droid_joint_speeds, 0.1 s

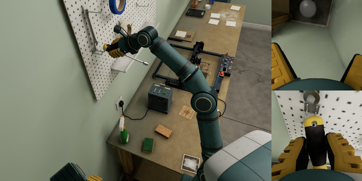R joints 13 14 15 46 -15 60 147, 625 -384 761, 85 1 -52, 20 -93 30, 28. L joints -19 6 4 80 -19 102 20, 435 180 614, 0 0 -100, 0 100 0, 87. Torso joints 226. Camera 185 241 1321, 32 -58 -75, -91 -42 -7

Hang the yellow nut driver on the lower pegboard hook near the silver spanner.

[0.03, -0.02, -0.01, 0.10, 0.02, -0.08, -0.01, 0.79, 0.00, 0.00, 0.00, 0.00, 0.00, 0.00, 0.00, 0.00, 0.000]
